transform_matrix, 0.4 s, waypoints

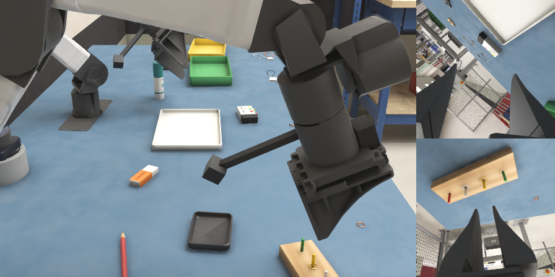R 534 -222 932, 39 8 -92, -14 99 3, 20. L 287 323 960, 79 -19 -58, -23 79 -57, 75. Camera 447 -689 1259, -9 90 -42, 100 10 0
right matrix: -0.911 -0.143 0.387 0.534 -0.120 0.989 0.082 -0.222 -0.395 0.028 -0.918 0.932; gripper: 0.020
left matrix: -0.567 -0.230 0.791 0.287 -0.581 0.792 -0.186 0.323 -0.584 -0.565 -0.583 0.960; gripper: 0.075

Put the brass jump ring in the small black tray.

right matrix: -0.947 -0.143 0.288 0.552 -0.132 0.990 0.058 -0.216 -0.293 0.017 -0.956 0.908
